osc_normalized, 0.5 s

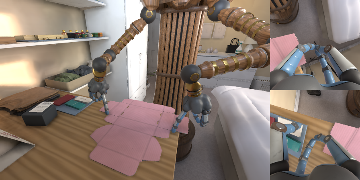R 583 -437 807, -17 -32 -93, 47 80 -36, 195, tips 0 -75 179, 10 0 179, -3 142 159, -10 0 179. L 586 210 806, -17 31 -93, -47 80 36, 134, tips 0 9 179, 13 0 181, -2 -144 158, -13 0 181. Base. Camera 1193 98 1235, -84 -35 -42, -38 92 -1

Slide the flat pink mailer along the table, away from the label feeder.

[-0.125, 0.014, -0.001, 0.000, 0.000, 0.000, -0.95, 0.000, 0.000, 0.000, 0.000, 0.000, 0.000, 0.024, -0.024, 0.011, 0.000, 0.000, 0.000, -0.146, 0.014, 0.002, 0.000, 0.000, 0.000, -0.26, 0.000, 0.000, 0.000, 0.000, 0.000, 0.000, 0.012, 0.031, 0.013, 0.000, 0.000, 0.000, 0.000, 0.000, 0.000]
